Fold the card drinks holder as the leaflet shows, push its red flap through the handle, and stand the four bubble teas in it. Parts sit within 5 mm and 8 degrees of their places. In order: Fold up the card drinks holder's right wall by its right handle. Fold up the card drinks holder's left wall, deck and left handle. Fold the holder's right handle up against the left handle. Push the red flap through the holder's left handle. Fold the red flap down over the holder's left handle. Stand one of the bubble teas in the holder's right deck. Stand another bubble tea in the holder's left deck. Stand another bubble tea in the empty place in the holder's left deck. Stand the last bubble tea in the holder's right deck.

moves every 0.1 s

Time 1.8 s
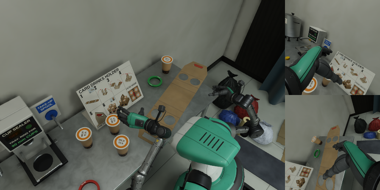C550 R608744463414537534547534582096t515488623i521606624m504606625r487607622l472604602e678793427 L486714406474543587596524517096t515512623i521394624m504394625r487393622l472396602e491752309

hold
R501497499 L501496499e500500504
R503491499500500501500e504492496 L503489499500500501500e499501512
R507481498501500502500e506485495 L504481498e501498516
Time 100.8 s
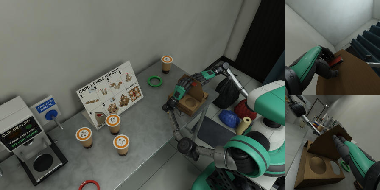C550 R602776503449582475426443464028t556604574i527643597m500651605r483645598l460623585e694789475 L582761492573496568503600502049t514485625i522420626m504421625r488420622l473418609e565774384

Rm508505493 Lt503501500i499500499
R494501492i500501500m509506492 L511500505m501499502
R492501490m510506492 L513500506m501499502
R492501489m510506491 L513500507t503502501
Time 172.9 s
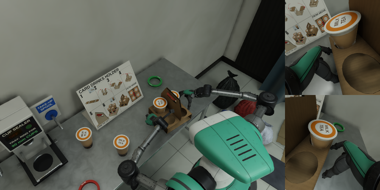C550 R572793480478597486445500583095t518489623i529592628m506606626r490540566l479539560e675734435 L523804444519597517566500425092t518507623i531404627m506395625r490460566l478461560e485759344

R502499501t497498500i500500499 Lt500501500i499504501
R501499500i499507499 Lt497503500i495495499
Ri496509498 Lt497503500i496493498
Ri496513497 Li495492498
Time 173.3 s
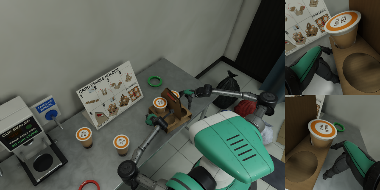C550 R572792480479597486444500583096t515488623i527598627m506606626r490540566l479539560e676734434 L523804444520597517566500425096t516510623i526400626m506395625r490460566l478461560e485759344

Ri496510497 Lt499501500i497495499
L499500500
R501499501
hold
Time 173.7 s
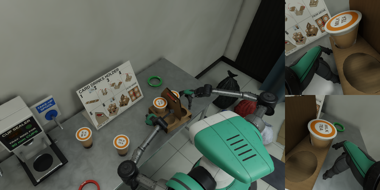C550 R573792480479597485444500583096t515488623i524605625m506606626r490540566l479539560e676734434 L522804444520597517566500425096t515510623i524396625m506395625r490460566l478461560e485759344

R500499500
hold
Rt500503501i500499500
R503485499501499500500t500510502i500493501m500494500 L494493497499501501500e496492499
R508461497502497500500t500516501i500489500m500488499 L484482493497502504500e491484495
R510447495505491499500i500492499 L477471492496502505500e490480494
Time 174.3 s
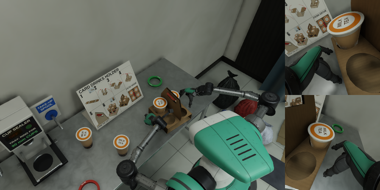C550 R574785480479597487443499582086t515497625i523596627m506601625r490540566l478539560e677732433 L519801443517597515565500424096t515511623i524396625m506395625r490460566l478461560e483756343

R509450492509484498500t500509499m500488500 L478467492496502505500e491480494
R506456490512479497500t500509500i500494499m500487501 L481466494497503504500e492480496
R504457488513477497500t500513500i500489500m500487500 L482464497497503504500
R503456486512477497500t500514500i500487500m500488500e506499493 L484463498497502504500
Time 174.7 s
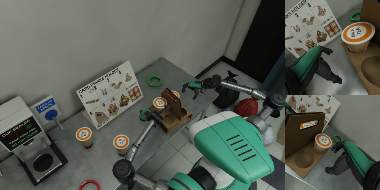C550 R577766476485599498422490562060t515510624i523587625m506585625r490540566l479539560e681727428 L511787440512599510562500422096t515511623i524396625m506395625r490460566l478461560e480748341

R502456484512477497500i500488500m500489500 L485462498497502503500
R499460481512477497500t500502500i500498500m500498500 L487463498497502503500
R496465478512477497500t501515497i500492499m500492498r500500498l500500498 L487462499497501503500
R492470474513477498500t500501500i500496500m500497500r500500501l501500500 L488462500498501503500
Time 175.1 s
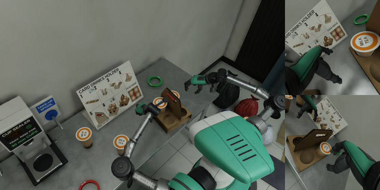C550 R577749468488599511406485531041t515521624i523577625m506576625r490540566l478539560e682728427 L504772439507600505561500420096t515511623i524396625m506395625r490460566l478461560e479740342

R489475471513477498500t500509498i500493499m500493499r500500499l501500499 L489462501498502503500
R486481467512477497500t501519495i499488498m500488497r500500497l501500498 L493471501e501482503
R482486465512477497500t499496501i500501501m500501501r500500501l500500501 L497486500e501489502
R480492464512477497500i500504501l500500501
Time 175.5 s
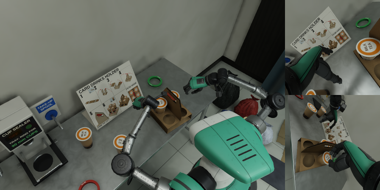C550 R572740456485595526401486495015t516536621i523566624m506565623r490540564l479539558e679729431 L501760440504600503559500419096t515511623i524396625m506395625r490460566l478461560e480734343

R479496466513477497500i501507501r500500502
R480501471513477497500t500493501
R482505477512477498500
R484513485511479498500
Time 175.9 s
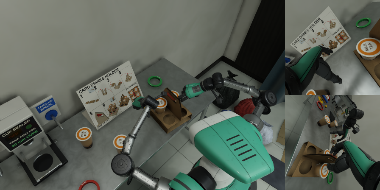C550 R564740444478590537408494461037t515521624i524573625m506573626r490540566l479539560e671732438 L501760440505600503559500419096t515511623i524396625m506395625r490460566l478461560e480734343

R484522493510481498500
R488520498507487498500
R494510500
hold
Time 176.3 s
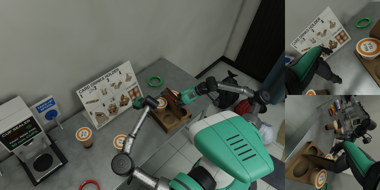C550 R558747442473587542417501444038t515520625i524573625m506573626r490540566l479539560e668735441 L501760440505600503559500419096t515511623i524396625m506395625r490460566l478461560e480734343

hold
R501501500t500502500m500499500
R499511503500499501500t500507500i500496500m500494500
R498520505
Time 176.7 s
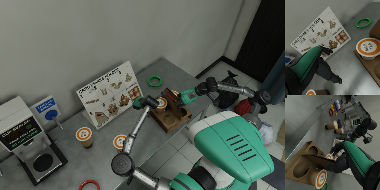C550 R558749443472586542417501444035t515522625i524572625m506571626r490540566l479539560e669734440 L501760440505600504559500419096t515511623i524396625m506395625r490460566l478461560e480734343

R497522507i500496501m500494500
R496518507t500505500i500496501m500494500
R497512505t500504500i500495500m500494500
R498506503t500505500i500493500m500494500
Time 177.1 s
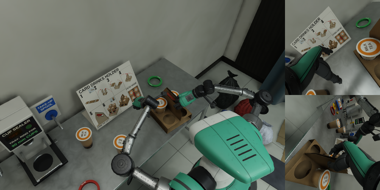C550 R557756446472586542418500443021t515529625i524567626m506563626r490540566l479539560e670735440 L501760440505600503559500419096t515511623i524396625m506395625r490460566l478461560e480734343

R500502502t500504500i500493500m500494500
Rt500505500i500494500m500494500
R501501501t500505500i500493500m500494500r500500501
Rt500503499i500493499m500494499
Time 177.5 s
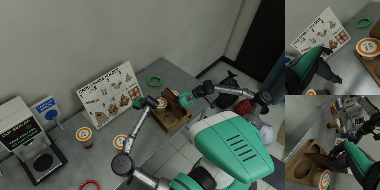C550 R557756446471586542418500443009t515533625i524559626m506557626r490540565l479539559e670735439 L501760440504600504559500419096t515511623i524396625m506395625r490460566l478461560e480734343

Rt500500499i500493499m500499499
Rt500505499i499497499m500497499
Rt501514496i498496498m500495497r500500499l500500498
Rt502521493i498493497m500491496r500500497
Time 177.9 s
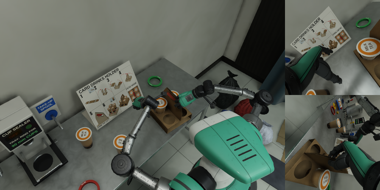C550 R557757446472586542418500443003t515535624i523553625m506553625r490540565l479539559e670735439 L501760440505600504559500419096t515511623i524396625m506395625r490460566l478461560e480734343

Rt502523491i498492496m499491495l501500497
Rt502520492i499493497r500500497
Ri498492497m499492496r500500497l501501497
hold
Rr500500497l500500498
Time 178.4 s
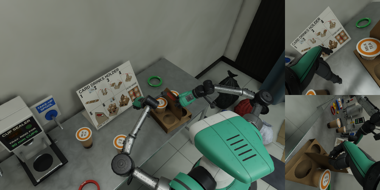C550 R557757446472586542418500443000t515538624i522551624m506552624r490540560l479540555e670735439 L501760440504600503559500419096t515511623i524396625m506395625r490460566l478461560e480734343

R500501500l500500498
R500503500r500501497l500500498
R499505500
R499505500l500501498
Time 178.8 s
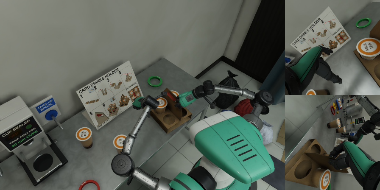C550 R557757446471586542418500443000t514538624i522551624m506552624r490541557l479540552e670735439 L501760440504600504559500419096t515511623i524396625m506395625r490460566l478461560e480734343

R499505500
Rr499501499
hold
hold
R501505501r500501499l500501500
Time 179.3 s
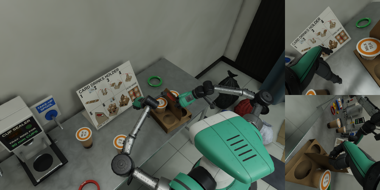C550 R557757446471586542418500443000t514538624i522551624m506552624r490542556l478541551e670735439 L501760440504600504559500419096t515511623i524396625m506395625r490460566l478461560e480734343

R501506502
R502508502
R502508502
hold
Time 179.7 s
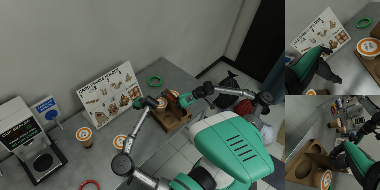C550 R557758446471586542418500443000t514538623i522552624m506552624r490543556l478542551e671735439 L501760439505600504559500419096t515511623i524396625m506395625r490460566l478461560e480734343

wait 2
R500503501t502509497i500496498m500496498
R500501501t501500500i500499500m500499500
R500500501t500499500i500501500m500501500
Rt500499500i500502500m500502500
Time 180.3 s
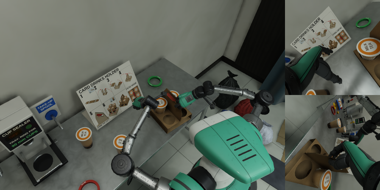C550 R557758446471586542418500443001t514536624i523553625m506553625r490543556l478542551e670735439 L501760440505600504559500419096t515511623i524396625m506395625r490460566l478461560e480734343

R501498499t500498500i500502500m500502500
R502495498t500498500i500503500m500503500
R503490495t500492500i500510500m500511500r500500503l501498502
R505484492t500486500i500516500m500516500r500499504l500499503
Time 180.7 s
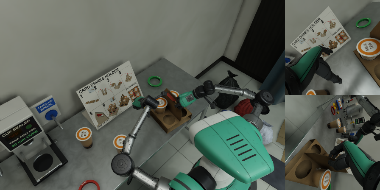C550 R558757445472586542418500443009t514533624i523557625m506557625r490543556l478541551e671735439 L501760440504600503559500419096t515511623i524396625m506395625r490460566l478461560e480734343

R507475490t501483501i501519501m500519501r500498507l501498506
R507470489t501488501l500500504
R505479492r500501504l500500502
R502492497t500498500r500500502l500500502
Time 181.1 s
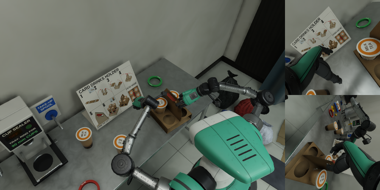C550 R560747441472586542418500443043t515518625i524575626m506576625r490541563l478540557e671733439 L501760440504600504559500419096t515511623i524396625m506395625r490460566l478461560e480734343

R500499500499500500500i500501500r500500502
Rm501500500r500499502
Rl501500501
R500497501500501500500 L498497499t500501500i500499500
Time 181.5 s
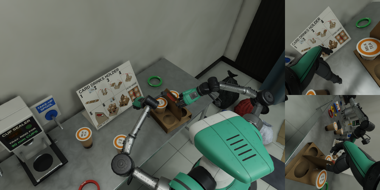C550 R560746441472587541418500443044t515517625i524576626m506576625r490541566l478540558e670733439 L501760440505600503559500419096t515511623i524396625m506395625r490460566l478461560e480734343

R499484504496506500500 L484485494500498500500t500502500i500498499m500498500
R499471509491511500500l500499501e485499511 L468474488500495500500
R498470513487516501500 L455476483500494500500
R498478516485520501500 L448485480499494500500
